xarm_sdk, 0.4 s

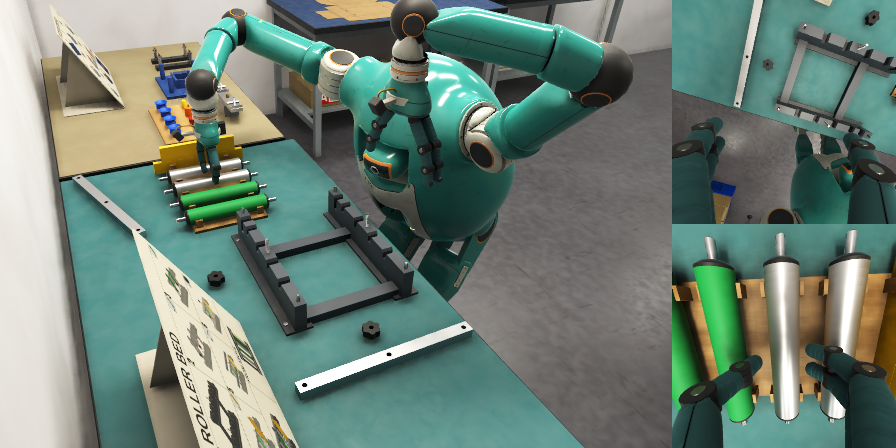R 426 -336 58, 0 0 -100, -25 -97 0, 47, tips 0 -33 146, 12 31 147, -12 31 147. L 363 247 315, 0 0 -100, 0 -100 0, 126, tips 0 75 145, 12 -74 147, -12 -74 147. Base. Camera 1018 825 765, -55 -62 -56, -76 65 2
right.set_servo_cartesian([426.1, -335.6, 58.0, 179.9, 0.1, -14.5])
right.set_gripper_position(315)
right.move_thumb(0.0, -32.6, 145.7)
right.move_index(11.5, 31.3, 146.5)
right.move_middle(-11.5, 31.3, 146.5)
left.set_servo_cartesian([363.2, 247.2, 315.4, 180.0, 0.0, 0.0])
left.set_gripper_position(850)
left.move_thumb(0.0, 75.1, 145.4)
left.move_index(11.5, -74.1, 146.5)
left.move_middle(-11.5, -74.1, 146.5)
base.move(0.0, 0.0, 0.0)

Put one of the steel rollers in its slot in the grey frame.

right.set_servo_cartesian([426.7, -334.8, 31.6, 179.9, 0.0, -14.4])
right.set_gripper_position(320)
right.move_thumb(0.0, -32.9, 145.7)
right.move_index(11.5, 31.8, 146.8)
right.move_middle(-11.5, 31.8, 146.8)
left.set_servo_cartesian([363.0, 247.2, 315.4, 180.0, 0.0, 0.0])
base.move(0.2, -0.1, 0.0)
